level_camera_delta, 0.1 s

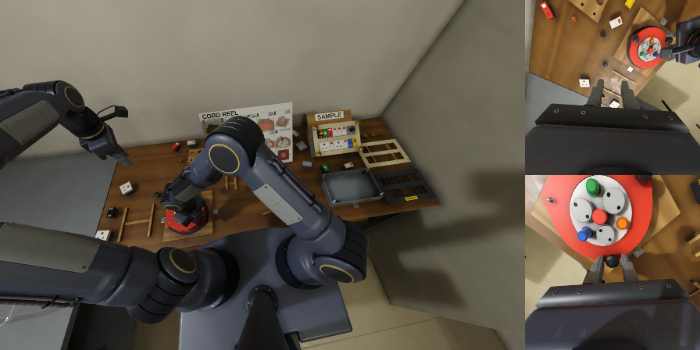R -263 714 209, 0 100 0, 51 0 86, 31. L -451 473 334, 0 100 0, 56 0 -83, 31. Base. Camera 1589, 0 87 50, 100 0 0

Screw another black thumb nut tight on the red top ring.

R500500500500448500500 L500500500500500500500 B500500500
